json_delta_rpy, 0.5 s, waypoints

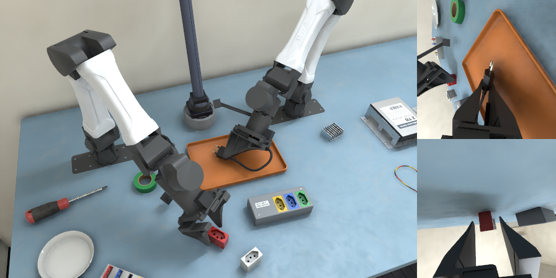R 394 -89 824, 57 49 -66, -66 75 -1, 52. L 186 24 833, 42 -59 -69, -40 56 -72, 15. Camera 744 -199 1554, -64 20 -74, 31 95 -1

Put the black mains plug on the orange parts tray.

{"right": {"position": {"x": 0.0, "y": 0.0, "z": 0.1}, "rotation": {"roll": 0.0, "pitch": 0.3, "yaw": 0.0}, "grip": 0.68}, "left": {"position": {"x": -0.4, "y": -1.3, "z": -12.4}, "rotation": {"roll": -0.4, "pitch": -0.1, "yaw": -0.5}, "grip": 0.07}}
